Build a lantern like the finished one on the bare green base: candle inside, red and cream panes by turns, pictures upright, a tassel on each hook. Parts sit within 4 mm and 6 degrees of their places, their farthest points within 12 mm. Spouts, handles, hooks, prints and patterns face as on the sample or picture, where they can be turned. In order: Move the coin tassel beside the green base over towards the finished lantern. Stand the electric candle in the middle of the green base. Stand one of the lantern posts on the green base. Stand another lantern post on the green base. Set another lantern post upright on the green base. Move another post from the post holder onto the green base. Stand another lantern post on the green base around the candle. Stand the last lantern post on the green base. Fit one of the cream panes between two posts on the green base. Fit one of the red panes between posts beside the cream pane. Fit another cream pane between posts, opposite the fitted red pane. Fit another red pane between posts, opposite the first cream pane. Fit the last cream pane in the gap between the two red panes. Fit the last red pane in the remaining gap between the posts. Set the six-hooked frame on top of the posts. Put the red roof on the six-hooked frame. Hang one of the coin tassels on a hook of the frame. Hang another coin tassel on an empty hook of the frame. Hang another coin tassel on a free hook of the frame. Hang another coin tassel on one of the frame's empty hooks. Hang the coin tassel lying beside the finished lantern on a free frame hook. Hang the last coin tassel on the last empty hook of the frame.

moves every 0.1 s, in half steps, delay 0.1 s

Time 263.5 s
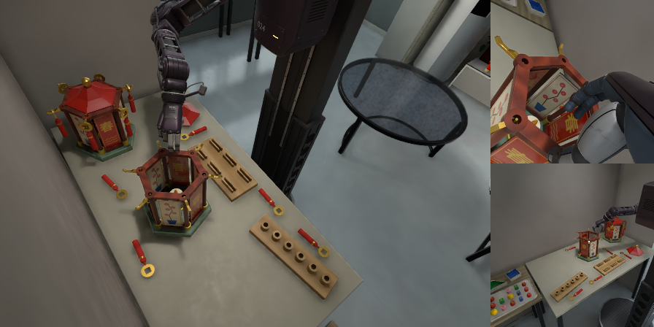C552 R467660394499600492497492400042t512512605i520567605m505567605r492534555l482533550e451618486

B500501450
B500501439
B500501433
B500500433
B500500438
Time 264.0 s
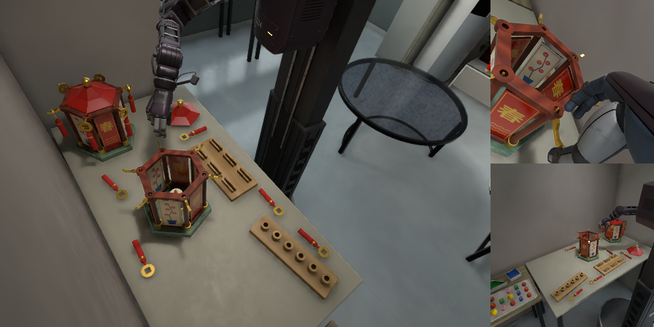C552 R456660408498600492481492402042t512512605i520567605m505567605r492534555l482533550e456618503

B500500448
B500501463
B500501481
hold
hold
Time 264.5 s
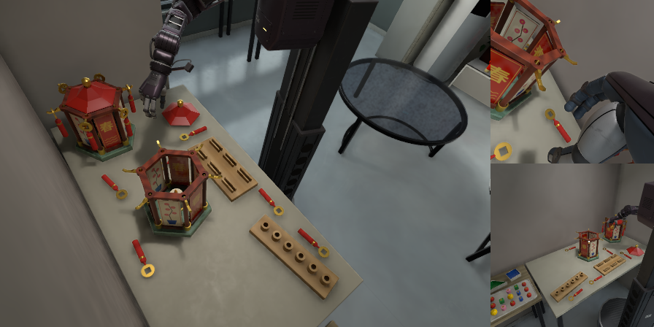C552 R447660427497600492463491407042t512512605i520567605m505567605r492534555l482533550e463618518

hold
hold
hold
hold
R503504508
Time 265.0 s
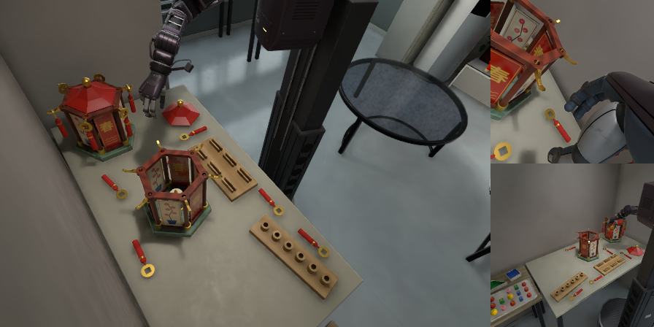C552 R447660426497600492463491407042t512512605i520567605m505567605r492534555l482533550e463618518

R505512521
R507524543502502499500
R510532561
R509540578504502499500
R511548589
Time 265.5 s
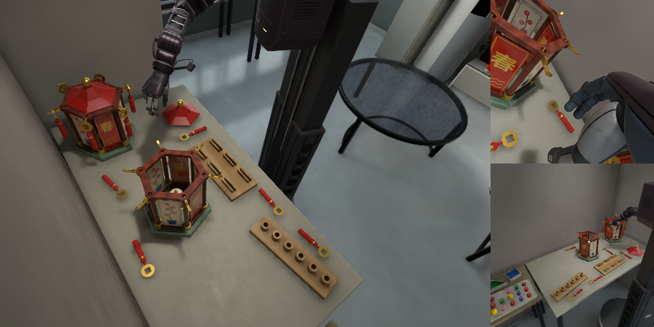C552 R448664432497600493463492408042t512512605i520567605m505567605r492534555l482533550e466619525

R512550593503502498500
R512550593503502498500
R511550591503502498500
R511550591504502499500
R511550591504502499500
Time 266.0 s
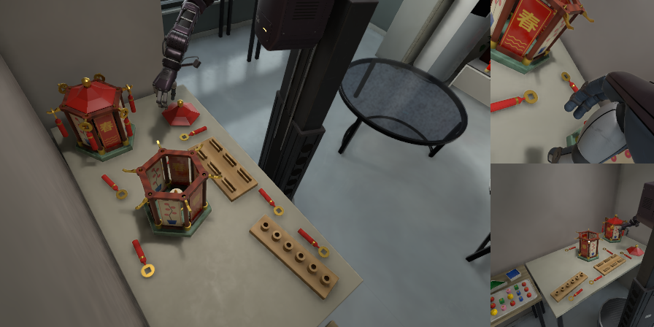C552 R450675455498600495461495408042t512512605i520567605m505567605r492534555l482533550e475616543

R512550593503502498500
R510550594503502498500
R509550593503502498500
R510548583504502499500
R509544571
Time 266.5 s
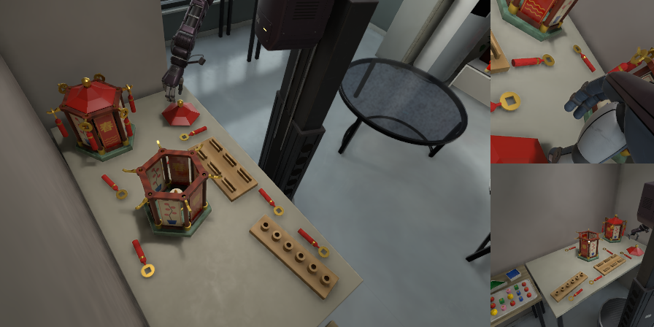C552 R453689481499600498459498409042t512512605i520567605m505567605r492534555l482533550e482610555

R506536544
R502528518502500499500
R501516502
hold
R501500497
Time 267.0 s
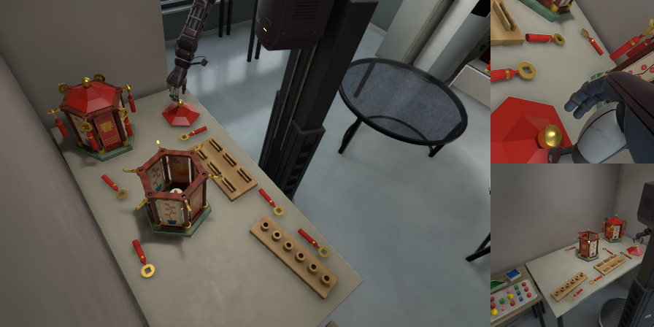C552 R454698491500600500459500409042t512512605i520567605m505567605r492534555l482533550e484609557

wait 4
R499498496
hold
hold
hold
R500508500
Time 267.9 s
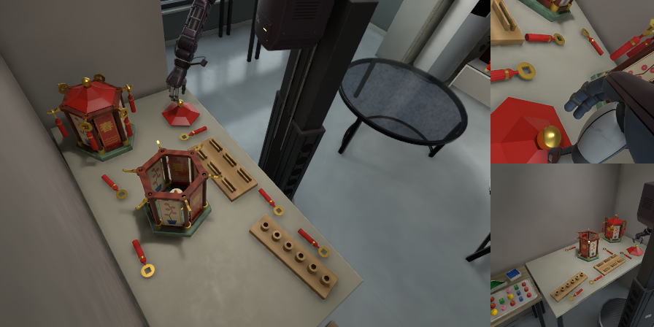C552 R454698491500600500459500409042t512512605i520567605m505567605r492534555l482533550e484609556

R500518500
R501530497
R501536497
R501534497
R499524498t500505500i500495500m500495500
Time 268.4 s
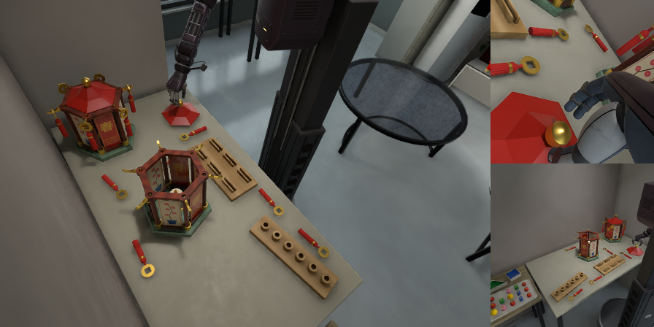C552 R454704491500600500459500409042t512512605i520567605m505567605r492534555l482533550e484612554

R501514497
R502508499t500505500i500495500
Rt500505500i500495500m500495500
Rt500505500i500495500
Ri500495500m500496500
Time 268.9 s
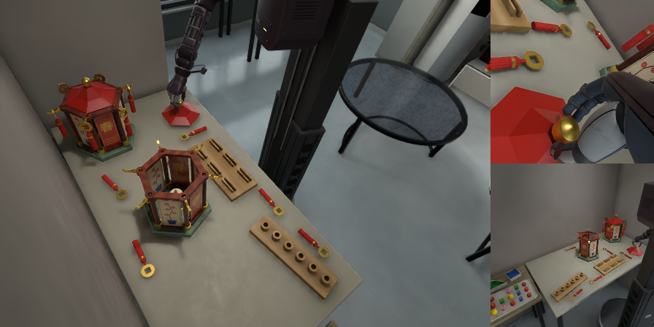C552 R454707491500600500459500409029t512518605i520560605m505560605r492534555l482533550e483614552

Rt500505500i500495500m500496500
Rt500505500i500495500m500496500
Rt500505500i500495500m500496500
Rt500500499i499500500m500496501
Rt500503499i499498499m501500500
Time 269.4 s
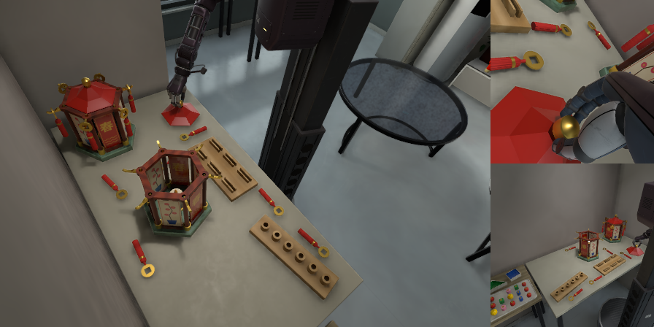C552 R454707491500600500459500409021t512522605i520555606m505555605r492534555l482533550e483614552

Rt501509498i499496499m500499499l500500499
Rt501514497i500494498m500497498r500500498l501500498
Rt501512498i500494499
Rt501510498r500500497l501500498
Rl501500498
Rr500500498
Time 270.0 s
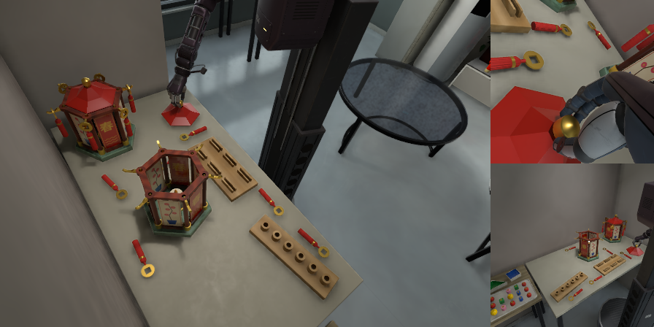C552 R454707491500600500459500409019t512523605i521555606m505555605r492534553l483533548e483614552

Rr500500498l500500498
R501494497
R501482497t502510497m500496498r500500498l500500498
R501460497t502511497i498493498m500495498r500500498
R500436500r500501498l500501498
R502416499r500501498
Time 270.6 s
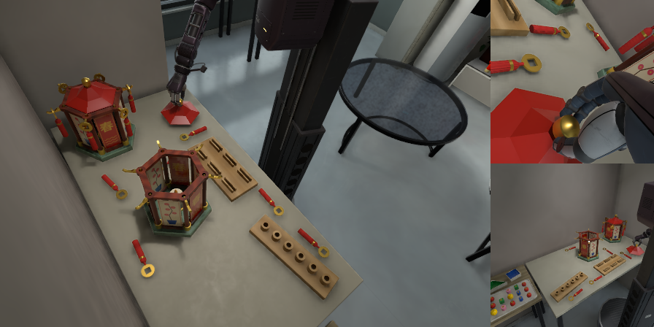C552 R454703491500600500459500409019t513523605i521555606m505555605r492533550l482533545e484613554

R502408499t501512497i499492498
R502406499t501513496m499495498r500501499l500501499
R501406497
R501406497
R502406496r500501499l500501500
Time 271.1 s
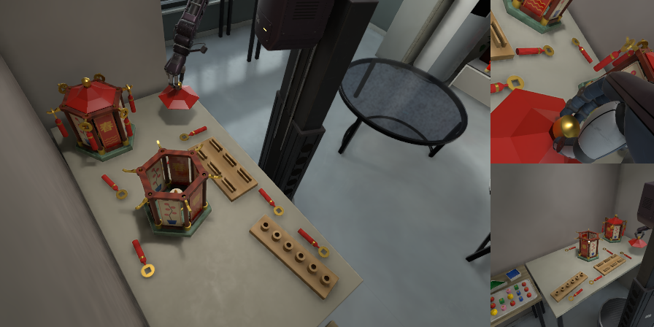C552 R454681491500600500459500409019t512523604i520555606m505555605r492535548l482534543e485600562

R501406497
R501406497
R502408499
R502408499
R501408497
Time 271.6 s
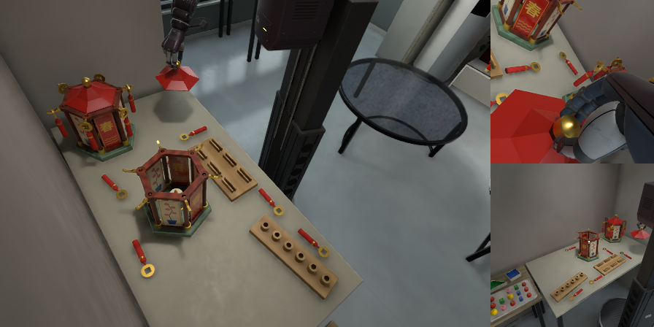C552 R454658491500600500459500409018t512524604i520555606m505555605r492536547l482535543e487587568

R501410497
R502426496
R502448496
R501470497
hold
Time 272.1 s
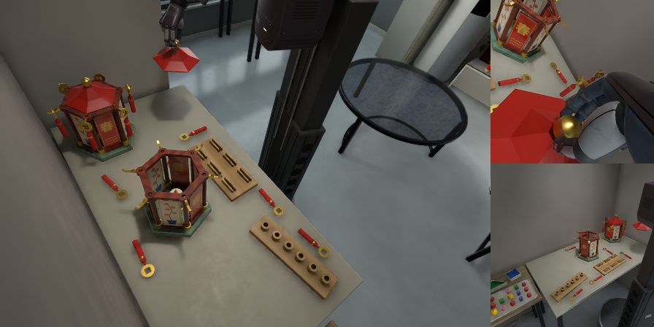C552 R454638491500600500459500409018t512524604i520555606m505555605r492536547l482535543e490579570

hold
R501500497
hold
B500501501
B500505506
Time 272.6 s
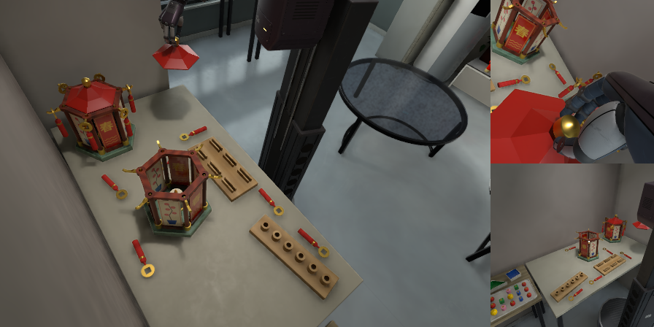C552 R454637491500600500459500409018t512524604i520555606m505555605r492536547l482535543e491578570

B500512517
B500522530
B499531543
B498539554
B498546563
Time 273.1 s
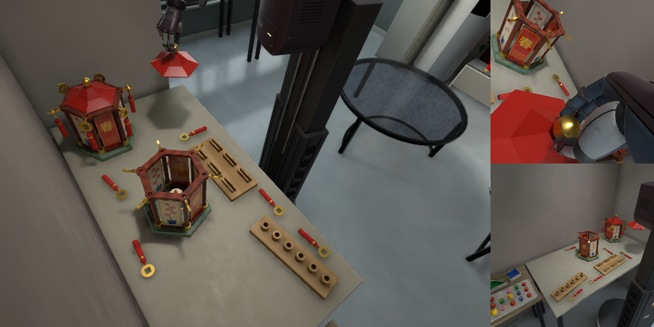C552 R455637476500600500466500406018t512524604i520555606m505555605r492536547l482535543e485579557

Rt502512497i498491497r499501500 B498551570
B497554575
B496556578
B496558580
B497557578
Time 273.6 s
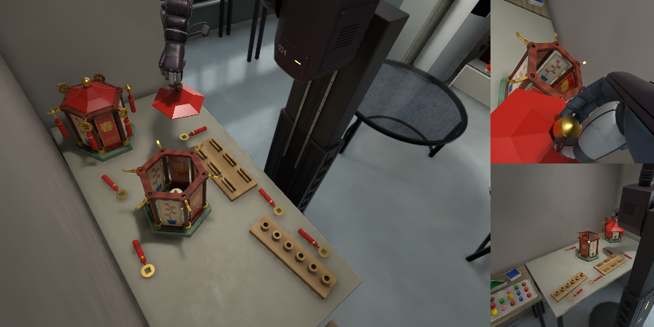C552 R466637426500600500491500400019t512523605i520554606m504554605r491536547l482535543e475578513

B497553574
B497549568
B498544561
B498538552
B499530541
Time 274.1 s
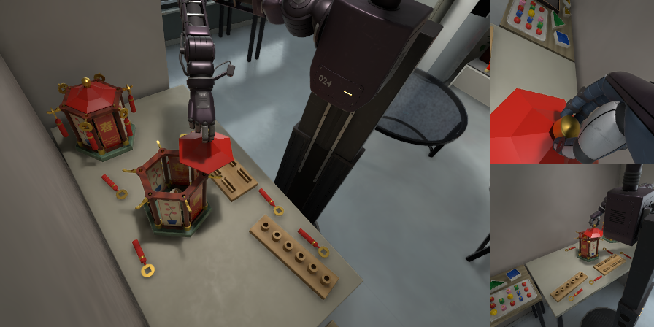C552 R492637380500600500518500402019t512523605i520554606m504554605r491536547l482535543e477578467

B499521530
B500512517
hold
hold
hold
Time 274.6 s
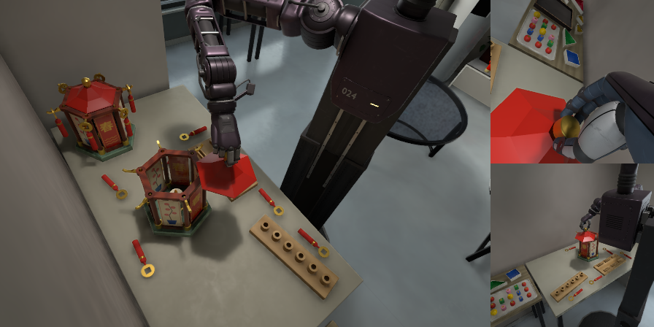C552 R504637365500600500527500404019t512523605i520554606m504554605r491536547l482535543e481578450

hold
Rt501513497
hold
hold
hold
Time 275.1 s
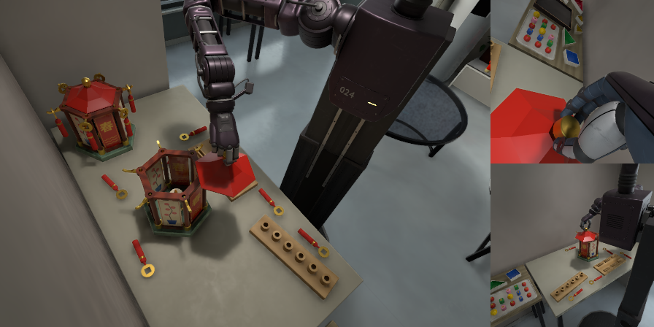C552 R503637366500600500527500404019t512523605i520554606m504554605r491536547l482535543e480578450

hold
hold
hold
R491500501500498500500
R476504504500496500500
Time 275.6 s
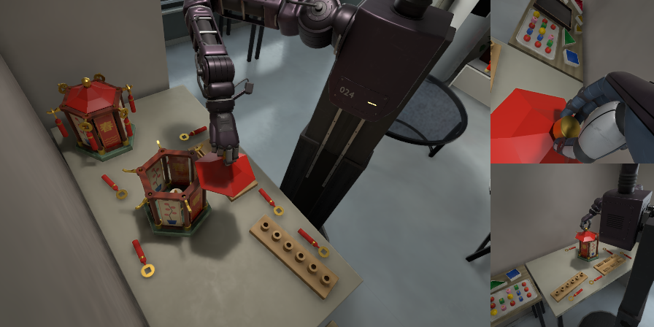C552 R503637366500600500527500404019t512523605i520554606m504554605r491536547l482535543e481578450

R448510509500492500500
R427514513500488500500
R414516515502488499500
R416514515500488500500
R436510512501490502500
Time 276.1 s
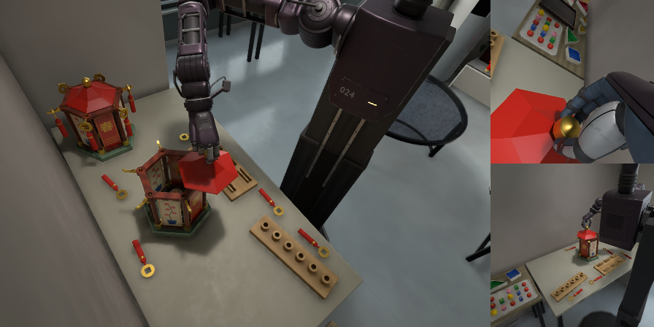C552 R492639368500600500533500405019t512523605i520554606m504554605r491536547l482535543e481576453

R460506508501492502500
R482502502
hold
hold
R503500498
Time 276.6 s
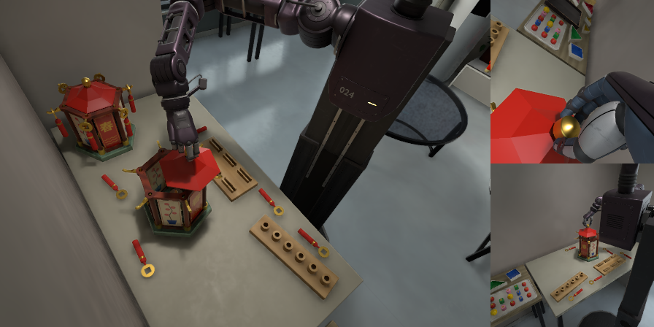C552 R479641371500600501538501408019t512523605i520554606m504554605r491536547l482535543e481577452

hold
R497500499
R489500502500498500500
R476504507500496500500
R457508512500494500500
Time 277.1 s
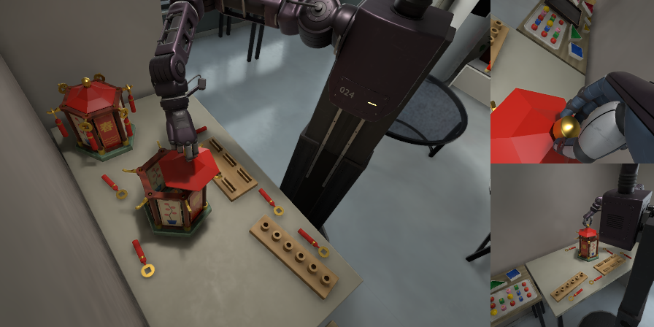C552 R478641371500600501539501408019t512523605i520554606m504554605r491536547l482535543e481577452

R448514516501492502500
R448522516501492502500
R462526511
R482526505
R496518501
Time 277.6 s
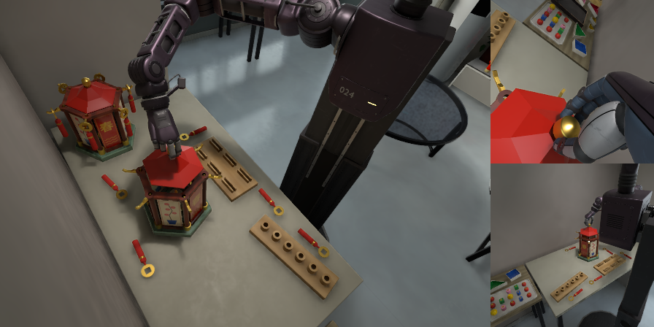C552 R467646374500600501544501410019t512523605i520554606m504554605r491536547l482535543e480579450

hold
hold
hold
R502500499502498499500
R501502497504496495500
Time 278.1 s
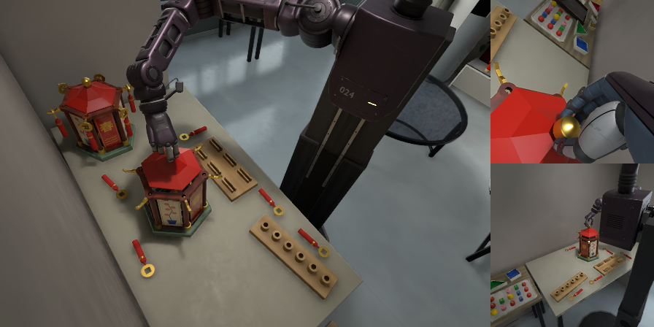C552 R466648375500600501544501410019t512523605i520554606m504554605r491536547l482535543e480580449

R499506496504496495500
R501508497503498498500
R502510499
R503512501
R503512501
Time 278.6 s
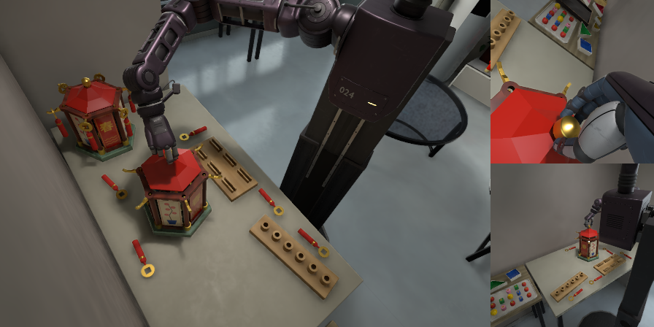C552 R465650374502600504546502411019t512523605i520554606m504554605r491536547l482535543e479582447

R503510501
R502510499
R502510499
R502510499
R504510499
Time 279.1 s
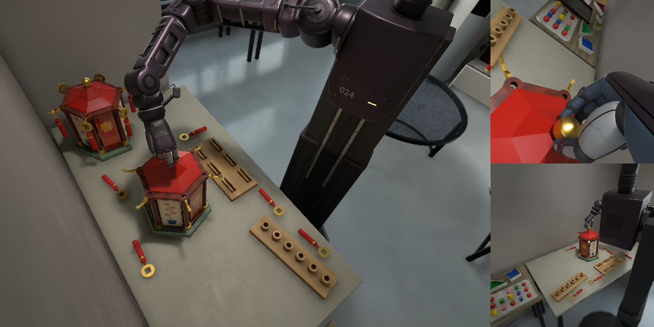C552 R465653375502600504546502411019t512523605i520554606m504554605r491536547l482535543e479584446

hold
R502502499
hold
hold
hold
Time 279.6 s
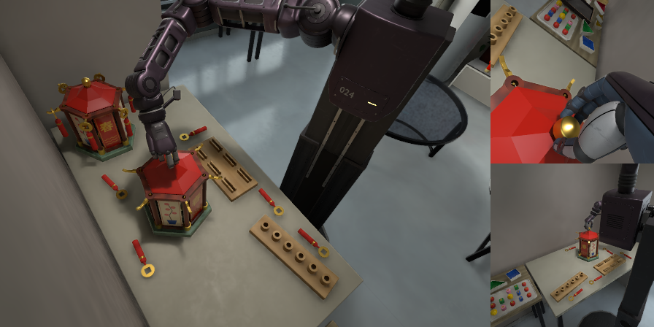C552 R465655375502600504546502411019t512523605i520554605m504554605r491536547l482535543e479584446

R504500499t502514496m501495499
R504504499t502515496
R502508499
R502512499
R502514499
R502516499
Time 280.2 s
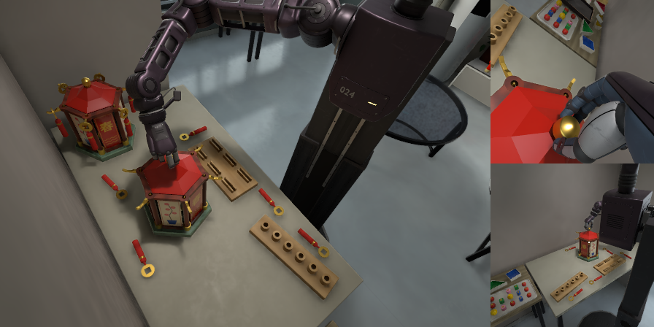C552 R466655375502600503546502411019t512523605i520554605m506554605r491536547l482535543e479585446

R501500497
hold
hold
R502502499
hold
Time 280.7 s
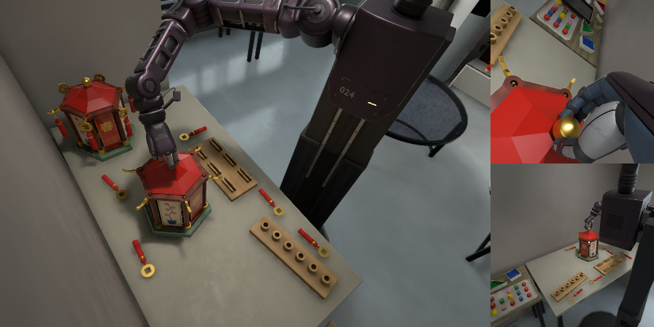C552 R465655374502600504546502411019t512522605i520553605m506554605r491536547l482535543e479585446

hold
Rt502519494i499491497m499494498
R503506501t503521493i499490496m499493497
R503510501
R502514499i498490497
R502516499
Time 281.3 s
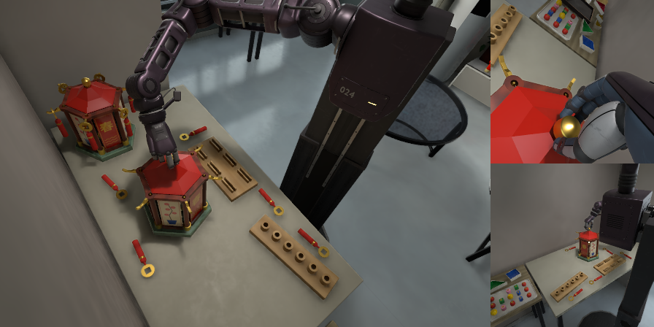C552 R465656374502600503546502411018t512523605i521553605m505554604r491536547l482535543e479585446

R503520501502498499500
R502524499
R502528499
R498500497500500500500
R499500498502500499500
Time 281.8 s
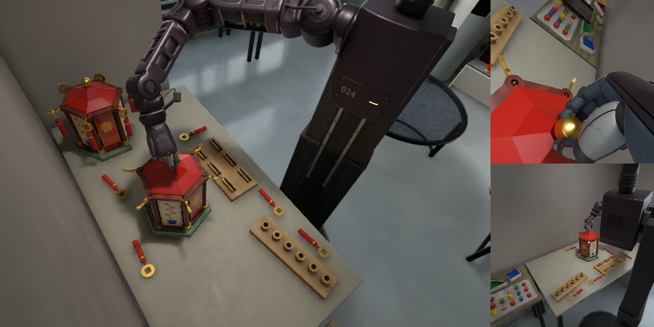C552 R466656374502600503546502411018t512522604i520553605m505553603r491536547l482535543e479586445

hold
hold
hold
hold
R503504501t503523492i498489497m500491497
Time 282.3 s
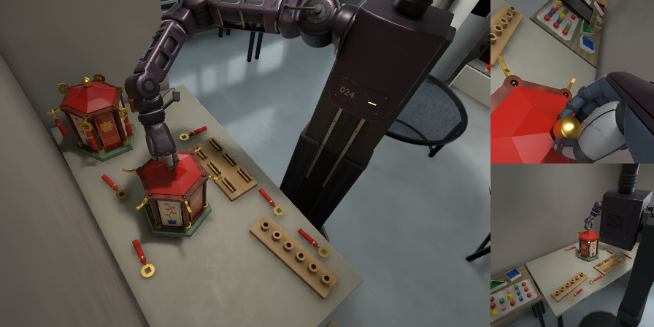C552 R465656374503600503546502411018t512523604i520553605m505553604r491536547l482535543e479585445

R504506499t503526491i498487496m500490496
R504510499t503526490
R503514501
R503518501t504527490
R503520501
R503524501
R503528501
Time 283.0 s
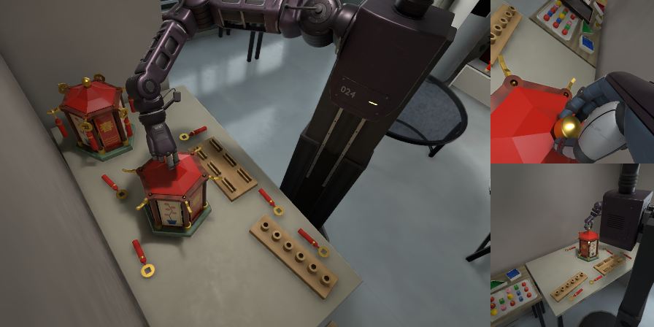C552 R465656374502600503546501411017t512523604i520553605m505553604r491536547l482535543e479585445

R503532501
R501534502
R500538500
R500538500
R495502496500500500500
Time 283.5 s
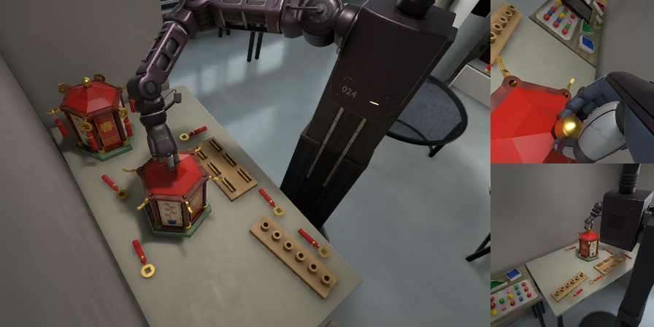C552 R466657374502600502546501411017t512523604i520552605m505553603r491536547l482535543e479586445

hold
hold
hold
hold
hold
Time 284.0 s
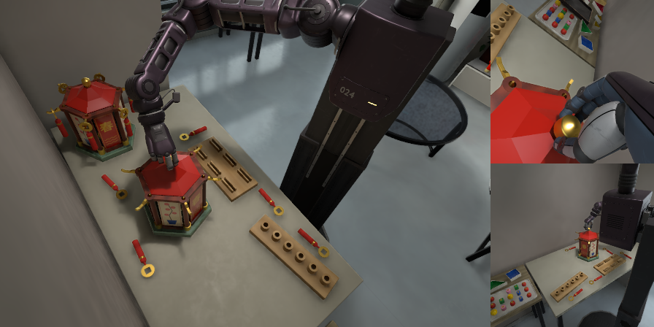C552 R465656374502600502546501411017t512523604i521553605m505553604r491536547l482535543e479586445

R502506499t502519494i498491497m500493497
Rt501506499i499497499m500498499
Rt500499500i500501500m500501500
R502504499t500497500i500503500m500503500
R502498499t500495500i500506500m500505500
R502486499t501488500i500514500m500514501r500500503l500500502
R502468499t501490500i500512500m500511501r500498505l500498504
R504458499t501494500i499507500m500506501r501497504l501498505
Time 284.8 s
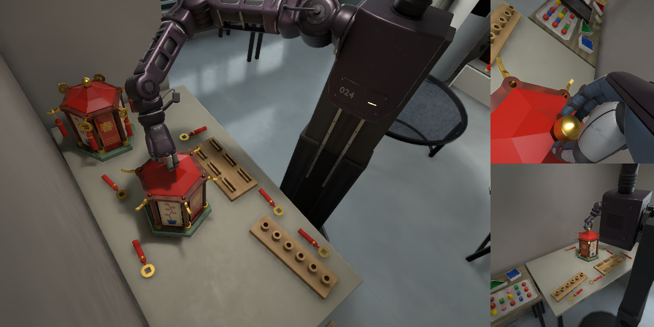C552 R465656374503600503546501411026t512519604i521558605m505558604r491536547l482535543e479585446

R504464499t500499500i499501500r500499504l501499503
R502474499r500499504
R502486499t500501500i500499500r500500503l500500501
Rl500500501
Rr500500501l500500501
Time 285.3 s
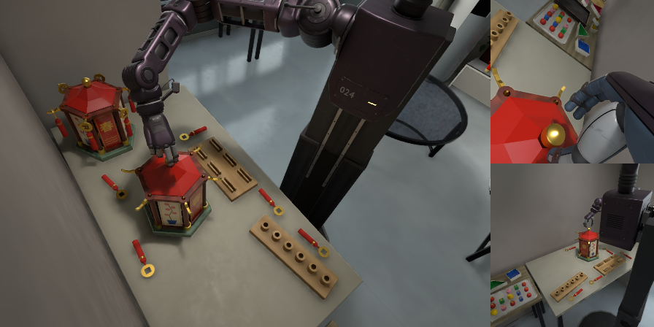C552 R465648374502600502546501411043t512511605i520567606m505566605r492534555l482534548e480582447

R502500499l500500501
hold
R502506499500498500500
R503520498498496501500
R504530499498494504500
R504532499496494505500
R503526501496496505500t500505500i500495500m500495500l501499501
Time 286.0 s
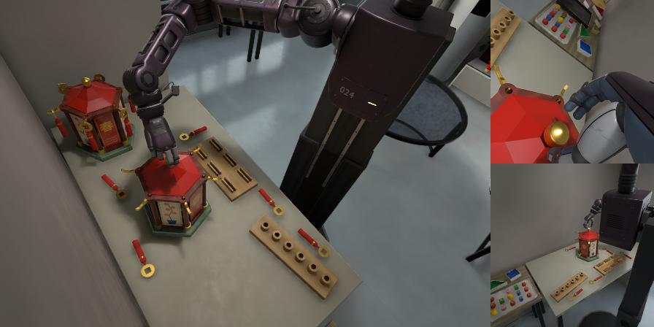C552 R465652374501600502548501412042t513512605i520567606m505566605r492534555l482534549e479584447

R502516499
R502506499t500505500i500494500m500495500
Rt500504500i500494500m500495500
Rt500504500i500494500m500495500
Rt500504500i500494500m501495500
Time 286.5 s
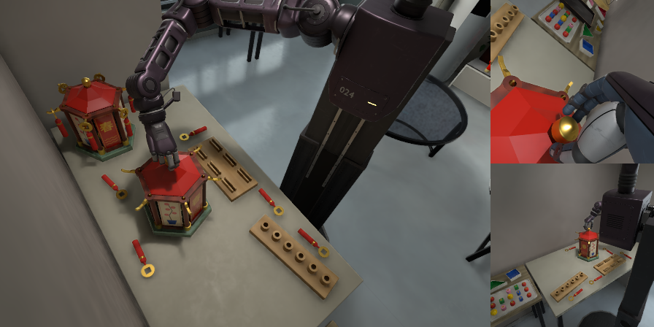C552 R465655374499600500549500413032t513517605i520561606m505561605r492534556l482533550e479585446

Rt500504500i500494500m501495500
Rt500505500i500494500m500495500
Rt500505500i500498500m500494500
Rt500502499i500497499m500499499
Rt500507498i499495498m500498498r500500499l500500499
